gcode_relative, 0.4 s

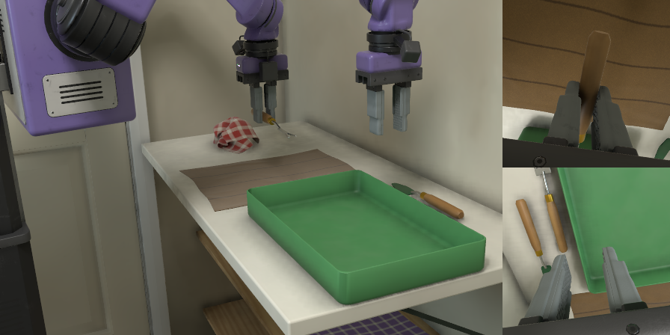R 498 -338 169, 1 0 -100, -99 15 -1, 34. L 433 -30 139, 0 0 -100, 99 -15 0, 17. Base. Camera -156 -1108 426, 43 85 -31, 88 -47 -5

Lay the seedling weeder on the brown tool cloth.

T1 G91 G1 X70.8 Y-5.3 Z-69.4 A-0.1 B-3.2 C0.5 S34.0
T2 G91 G1 X47.7 Y32.4 Z-59.5 A-0.1 B-0.2 C0.7 S0.0
